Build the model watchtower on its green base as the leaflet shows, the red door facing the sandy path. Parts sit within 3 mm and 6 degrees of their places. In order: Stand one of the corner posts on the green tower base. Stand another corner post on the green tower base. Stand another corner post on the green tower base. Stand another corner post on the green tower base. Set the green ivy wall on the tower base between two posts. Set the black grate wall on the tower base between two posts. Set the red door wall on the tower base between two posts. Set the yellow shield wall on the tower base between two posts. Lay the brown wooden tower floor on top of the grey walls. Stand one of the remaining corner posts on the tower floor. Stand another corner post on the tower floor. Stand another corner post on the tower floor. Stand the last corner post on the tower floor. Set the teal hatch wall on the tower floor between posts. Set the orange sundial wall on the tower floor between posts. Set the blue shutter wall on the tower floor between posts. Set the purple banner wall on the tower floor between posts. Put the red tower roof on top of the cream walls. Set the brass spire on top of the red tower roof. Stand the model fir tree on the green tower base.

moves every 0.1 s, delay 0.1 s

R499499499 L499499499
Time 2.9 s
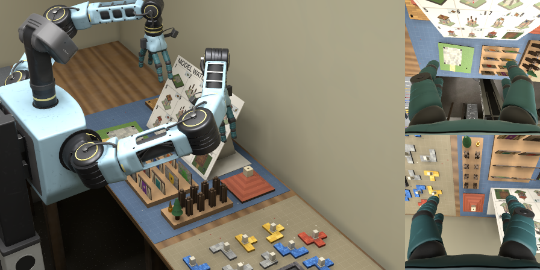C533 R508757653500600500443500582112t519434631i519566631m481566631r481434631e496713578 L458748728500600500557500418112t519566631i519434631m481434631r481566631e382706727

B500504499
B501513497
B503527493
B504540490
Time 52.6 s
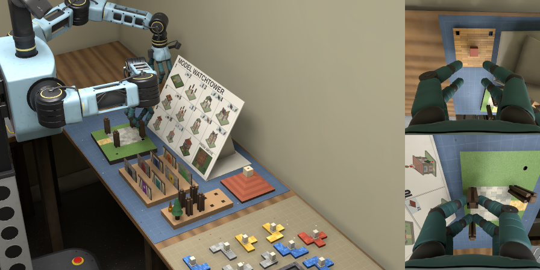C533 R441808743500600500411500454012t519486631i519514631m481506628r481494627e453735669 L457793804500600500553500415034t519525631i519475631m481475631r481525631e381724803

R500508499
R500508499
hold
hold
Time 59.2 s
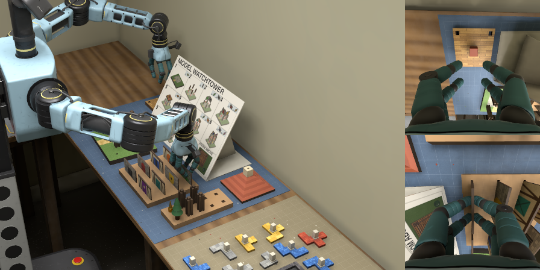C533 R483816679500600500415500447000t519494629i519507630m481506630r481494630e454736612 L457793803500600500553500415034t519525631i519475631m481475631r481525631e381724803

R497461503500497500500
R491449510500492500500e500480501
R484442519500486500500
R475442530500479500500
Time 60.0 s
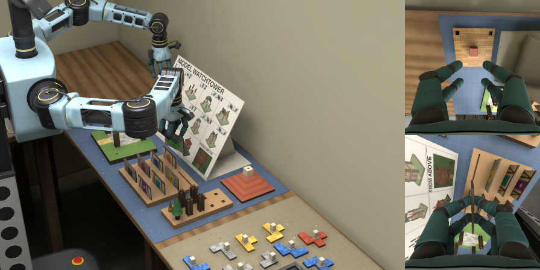C533 R473789692501600500435500424000t519494629i519507630m481506630r481494630e455727616 L457793803500600500553500415034t519525631i519475631m481475631r481525631e381724803

R451481558500460501500
R451487559500459501500e508491558
R450492559500459501500
R450496560500460500500
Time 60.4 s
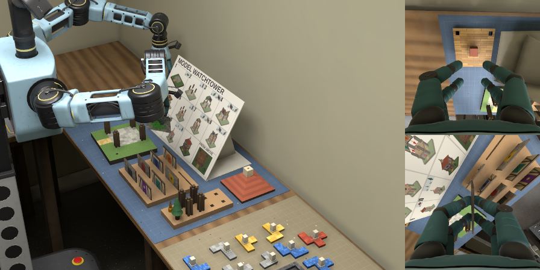C533 R458783709500600499472499404000t519494629i519507630m481506630r481494630e459723631 L457793804500600500553500415034t519525631i519475631m481475631r481525631e381724803

R449500560500461500500
R449503560501462500500
R449506560501464501500
R450509560501467501500
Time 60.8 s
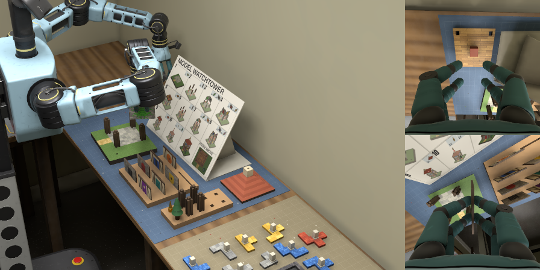C533 R443783727500600499512499401000t519494629i519507630m481506630r481494630e458722651 L457793804500600500553500415034t519525631i519475631m481475631r481525631e381724803

R450513559501470501500
R452516557501476500500
R456518552501484500500
R465519542502491500500
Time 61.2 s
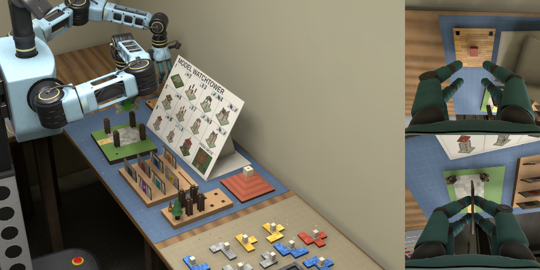C533 R428787745500600498542498409000t519494629i519507630m481506630r481494630e452725671 L457793804500600500553500415034t519525631i519475631m481475631r481525631e381724803

R476520528
R486517516
R494512507
hold
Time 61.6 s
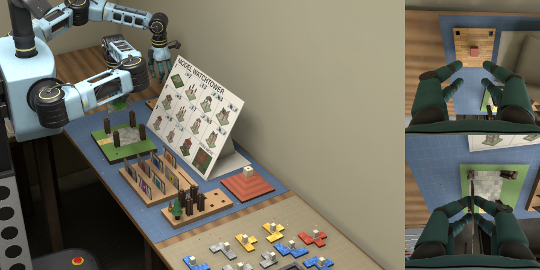C533 R420792754500600499547499412000t519494629i519507630m481506630r481494630e445729682 L457793804500600500553500415034t519525631i519475631m481475631r481525631e381724803

hold
hold
R499500499
hold
hold
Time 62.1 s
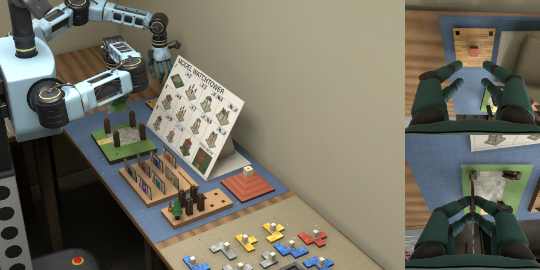C533 R420793755500600500547500412000t519494629i519507630m481506630r481494630e444729683 L457793804500600500553500415034t519525631i519475631m481475631r481525631e381724803

hold
hold
R500499497
hold
hold
Rt500526482i500459462m500459462
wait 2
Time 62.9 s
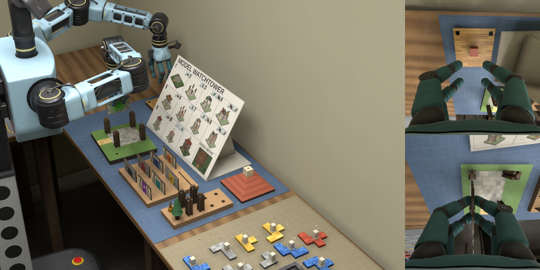C533 R420793755500600500547500412000t519494629i519506630m481506630r481494630e445729683 L457793804500600500553500415034t519525631i519475631m481475631r481525631e381724803

R499503499498500499500
R499506499497501498500
R499509500
R499511499
R500511499
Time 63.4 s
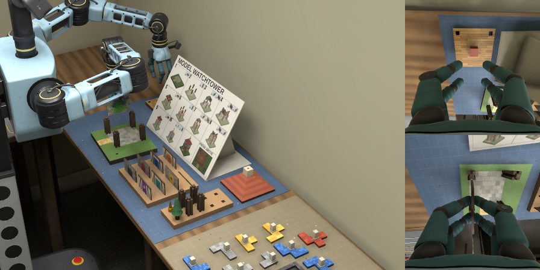C533 R420795755501600498546497411000t519494629i519506630m481506630r481494630e443730684 L457793804500600500553500415034t519525631i519475631m481475631r481525631e381724803

R500511498500500500500
R499511499
R499511499
hold
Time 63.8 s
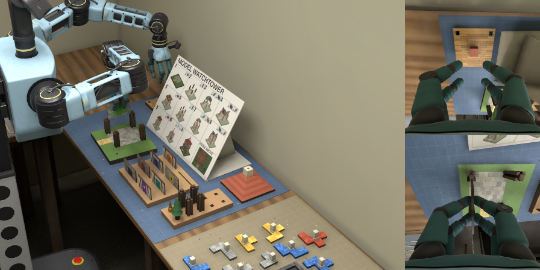C533 R420798755501600497546497411000t519494629i519506630m481506630r481494630e443731684 L457793804500600500553500415034t519525631i519475631m481475631r481525631e381724803

hold
hold
hold
hold
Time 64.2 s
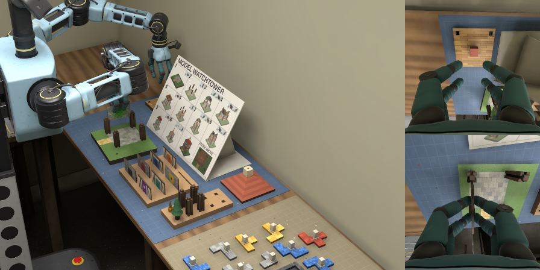C533 R420800755501600497546497411000t519494629i519506630m481506630r481494630e443732685 L457793804500600500553500415034t519525631i519475631m481475631r481525631e381724803

R500510498
R500521498
R499530498
R499532498
R499527499
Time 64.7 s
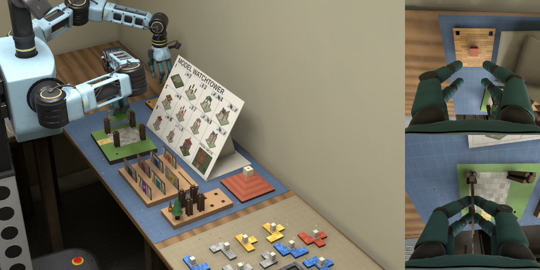C533 R420805755501600497546497411000t519494629i519506630m481506630r481494630e443735685 L457793804500600500553500415034t519525631i519475631m481475631r481525631e381724803

R500521499
hold
hold
hold
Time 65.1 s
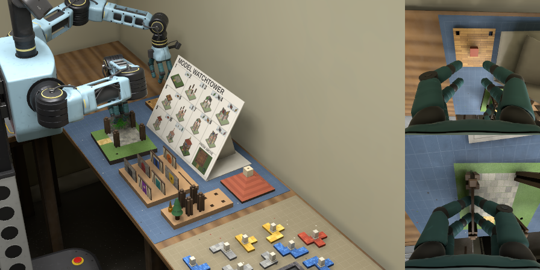C533 R420813755501600497546497411000t519494629i519506630m481506630r481494630e442738686 L457793804500600500553500415034t519525631i519475631m481475631r481525631e381724803

hold
Rt500514492i500475484m500475484r500524485
R500499499t500501500i500501500m500501500r500501500
Rt500498500i500502500m500502500r500498500
Rt500496500i500504500m500504500r500496500
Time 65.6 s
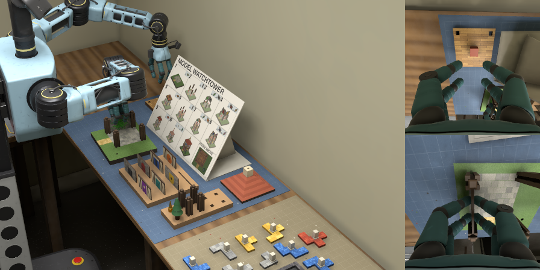C533 R420813755501600497546497411000t519492630i519508631m481508631r481492631e442739686 L457793804500600500553500415034t519525631i519475631m481475631r481525631e381724803

Rt500494500i500506500m500506500r500493500
Rt500493501i500506500m500506500r500493500
R499499498t500496501r500495500
Rm500502500r500498500
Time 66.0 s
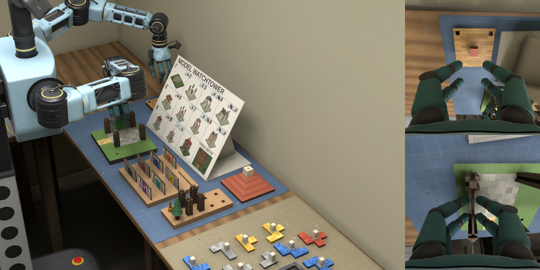C533 R420813755501600497546497411013t519485630i519514631m481514631r481486631e442739686 L457793804500600500553500415034t519525631i519475631m481475631r481525631e381724803

hold
R499497499t500499500m500501500
R500487499
R500475498
R500469495
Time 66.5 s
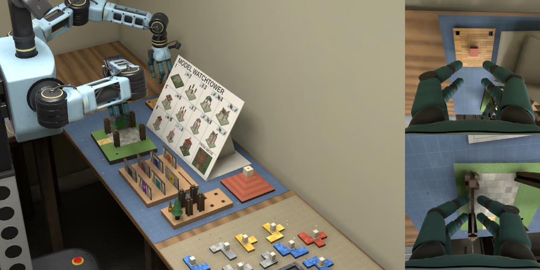C533 R420812755501600497546497411015t519484631i519516631m481516631r481485631e442738686 L457793804500600500553500415034t519525631i519475631m481475631r481525631e381724803

R501469489500501500500r500499500
R505474473500508500500
R509479457500517500500
R512485444500527500500
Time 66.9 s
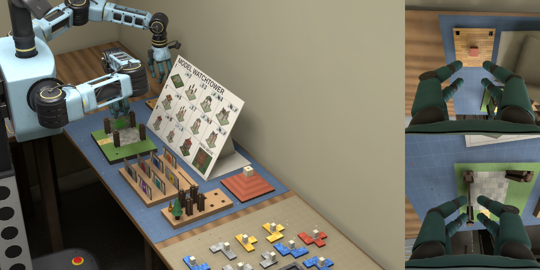C533 R421803752501600497545497411016t519484631i519516631m481516631r481484631e445733683 L457793804500600500553500415034t519525631i519475631m481475631r481525631e381724803

R513490438500535501500e528484447
R512494438500539501500e524488447
R512497441500541501500
R511498444500541500500
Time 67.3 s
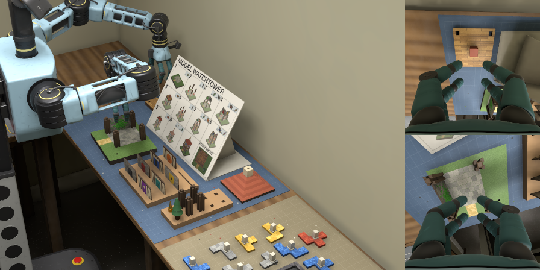C533 R425799736501600498515498401016t519484631i519516631m481516631r481484631e454729668 L457793804500600500553500415034t519525631i519475631m481475631r481525631e381724803

R511499446500541500500
R510500447500542500500
R510502446500542500500
R510503445500542500500
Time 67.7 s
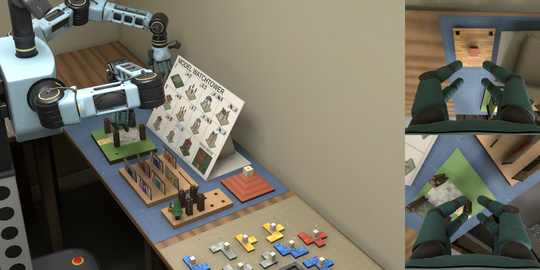C533 R429799720500600499473499404016t519484631i519516631m481516631r481484631e458727652 L457793804500600500553500415034t519525631i519475631m481475631r481525631e381724803

R511504443500542500500
R512505439500541500500
R513507436500539500500
R513510436499532500500e485503431
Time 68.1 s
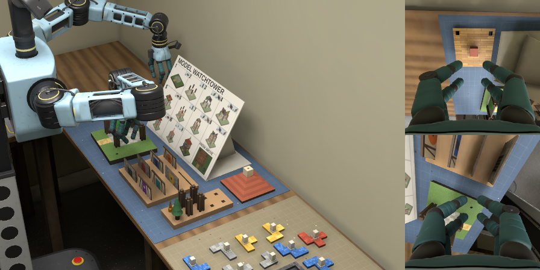C533 R433800703500600500435500424016t519484631i519516631m481516631r481484631e459727634 L457793804500600500553500415034t519525631i519475631m481475631r481525631e381724803

R511513441499524500500
R507516456499515500500
R504517471
R502514485
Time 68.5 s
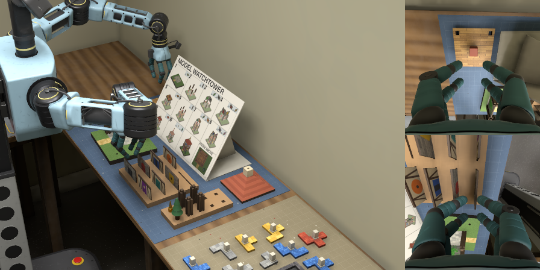C533 R437803686500600501416500446016t519484631i519516631m481516631r481484631e455728614 L457793803500600500553500415034t519525631i519475631m481475631r481525631e381724803

hold
R500504497
hold
hold
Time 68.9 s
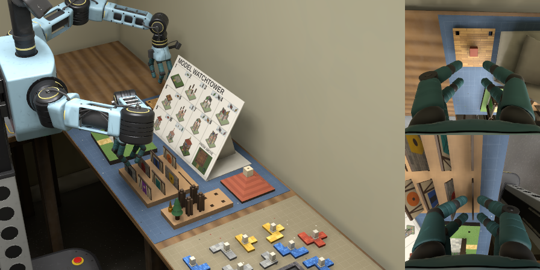C533 R438807682500600500414500448016t519484631i519516631m481516631r481484631e453730611 L457793804500600500553500415034t519525631i519475631m481475631r481525631e381724803

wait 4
R499500500
R499500501
hold
hold
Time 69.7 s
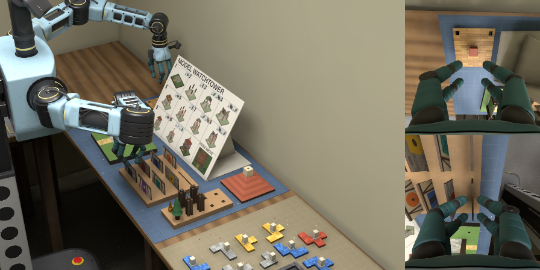C533 R438807682500600500414500448016t519484631i519516631m481516631r481484631e454730611 L457793803500600500553500415034t519525631i519475631m481475631r481525631e381724803

hold
hold
R499508500
R498517500
R498524500
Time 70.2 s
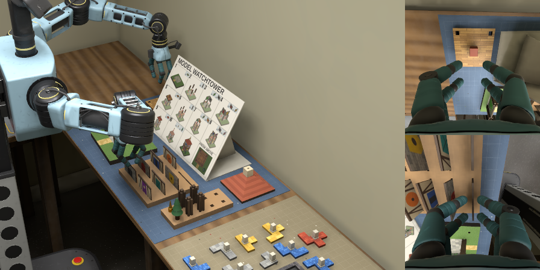C533 R438808682500600500414500448016t519484631i519516631m481516631r481484631e454730611 L457793803500600500553500415034t519525631i519475631m481475631r481525631e381724803

R499526499t500504500i500496500m500495500r500504500
R499520499
R499513499t500504500i500496500m500495500r500504500
Rt500504500i500496500m500495500r500504500
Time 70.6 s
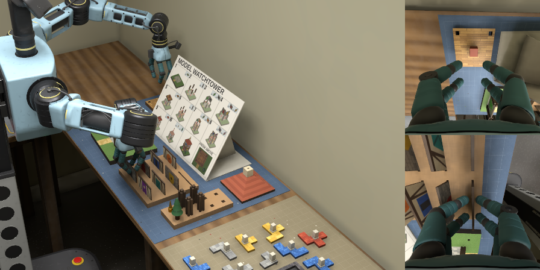C533 R438815682500600500414500448009t519487631i519513631m481512631r481487631e455733613 L457793804500600500553500415034t519525631i519475631m481475631r481525631e381724803

Rt500504500i500496500m500495500r500504500
Rt500504500i500496500m500495500r500504500
Rt500504500i500496500m500495500r500504500
Rt500499500i500498500m500500499r500502500
Rt500511494i500483491m500481490r500517491
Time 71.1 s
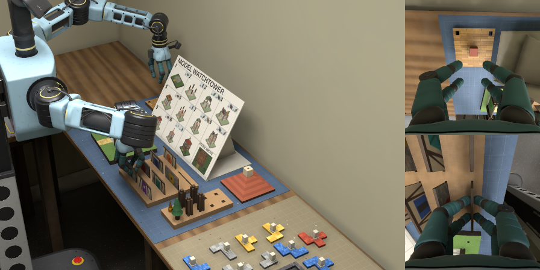C533 R437816682500600500414500448001t519491631i519509631m481508632r481491631e455734613 L457793804500600500553500415034t519525631i519475631m481475631r481525631e381724803

Rt500523486i500467477m500466475r500533477
Rt500530478i500459463m500457462r500542463
R499498500t500529479i500460464r500541464
R499491500t500528481m500459463
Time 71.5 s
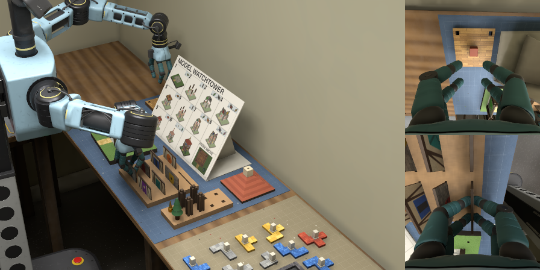C533 R437816682500600500414500448000t519493629i519506630m481506630r481493630e455734613 L457793803500600500553500415034t519525631i519475631m481475631r481525631e381724803

R500483501t500528481r500540465
R500474507
R500467516
R500464533500501500500e511480530
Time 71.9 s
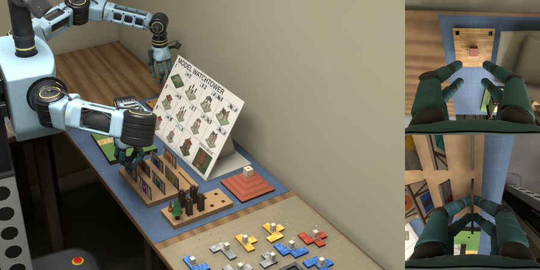C533 R438811683500600500414500448000t519493629i519506630m481506630r481493630e454733612 L457793803500600500553500415034t519525631i519475631m481475631r481525631e381724803

R500463547
R499466560500502500500
R499469566500502500500
R498473570500503500500
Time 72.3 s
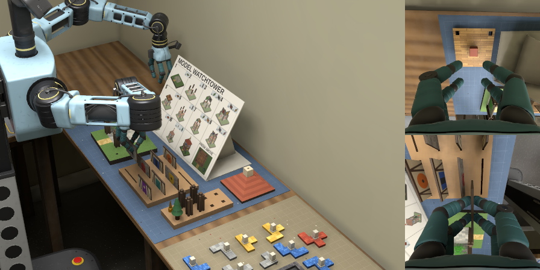C533 R438801697500600499414500449000t519493629i519506630m481506630r481493630e458727624 L457793804500600500553500415034t519525631i519475631m481475631r481525631e381724803

R498476571501503500500
R499480573501503500500
R499483573501503500500
R499486574501503500500
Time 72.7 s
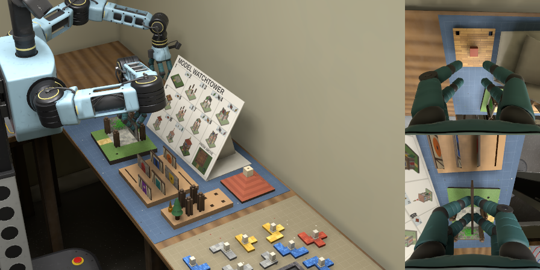C533 R437793719500600499412499452000t519493629i519506630m481506630r481493630e459724644 L457793804500600500553500415034t519525631i519475631m481475631r481525631e381724803

R499489573
R499494567
R500499558
R500505541
